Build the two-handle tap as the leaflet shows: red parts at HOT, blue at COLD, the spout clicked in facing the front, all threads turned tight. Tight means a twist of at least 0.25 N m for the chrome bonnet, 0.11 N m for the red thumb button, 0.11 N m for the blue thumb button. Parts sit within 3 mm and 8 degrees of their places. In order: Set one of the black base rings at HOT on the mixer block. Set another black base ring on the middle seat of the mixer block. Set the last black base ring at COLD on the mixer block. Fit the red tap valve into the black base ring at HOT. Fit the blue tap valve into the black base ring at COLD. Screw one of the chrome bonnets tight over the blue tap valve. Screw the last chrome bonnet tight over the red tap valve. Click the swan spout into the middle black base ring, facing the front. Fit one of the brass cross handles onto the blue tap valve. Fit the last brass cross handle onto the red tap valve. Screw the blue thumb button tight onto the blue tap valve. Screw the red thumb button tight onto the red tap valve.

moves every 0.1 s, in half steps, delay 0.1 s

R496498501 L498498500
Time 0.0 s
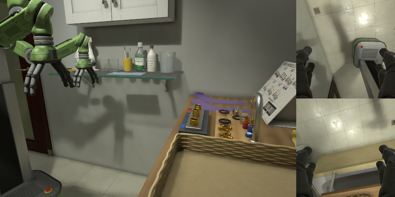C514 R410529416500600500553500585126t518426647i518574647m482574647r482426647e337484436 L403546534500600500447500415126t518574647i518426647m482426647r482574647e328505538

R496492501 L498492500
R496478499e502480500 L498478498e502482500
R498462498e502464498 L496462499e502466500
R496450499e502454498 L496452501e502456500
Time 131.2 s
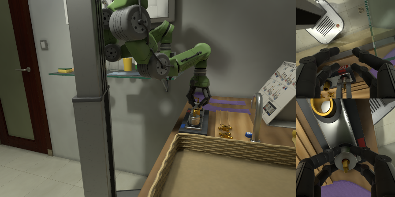C514 R562565474500600500427500568016t519484644i518516645m482519645r482481645e505512424 L523535507500600500564500577024t518520647i518480647m482480647r482520647e452501513

R503496504500598498500
R502496502500578498500
R502496502500560500500
R502496502500548500500
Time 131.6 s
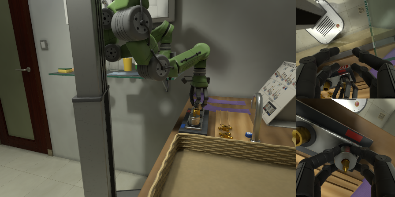C514 R562565474500600500489500599016t519484644i518516645m482519645r482480645e505513424 L523535507500600500564500577024t518520647i518480647m482480647r482520647e452501513

R502496502500542500500
R502496502500542500500
R502496500502542498500
R502496500502542498500
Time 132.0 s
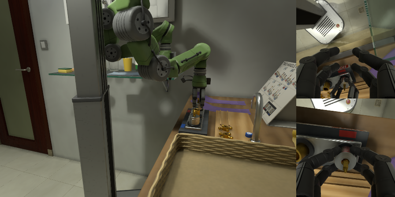C514 R562565475499600500523501597015t519484644i518516645m482519645r482480645e505514425 L523535507500600500564500577024t518520647i518480647m482480647r482520647e452501513

R504496499500542500500
R504496499500542500500
R502496500500542500500
R502496500500540498500i500482492
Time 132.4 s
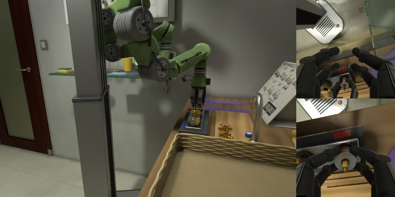C514 R562565475500600500550500586015t519484644i518515645m482519645r482480645e505514425 L523535507500600500564500577024t518520647i518480647m482480647r482520647e452501513

R502496498500532498500
R500500498500492500500
hold
hold
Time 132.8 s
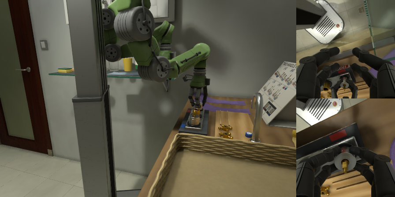C514 R562565475500600500561500579014t519484644i518515644m482519645r482480645e505514425 L523535507500600500564500577024t518520647i518480647m482480647r482520647e452501513

hold
hold
R501500496500512500500
R503500495502524500500
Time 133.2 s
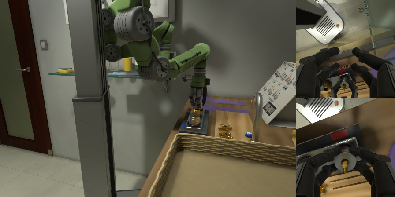C514 R562565475500600500560500580014t519485644i518515644m482519645r482480645e505514425 L523535507500600500564500577024t518520647i518480647m482480647r482520647e452501513

R503500493502528500500
R503498493500528500500
R500500498500494500500t500510496m500475489
hold
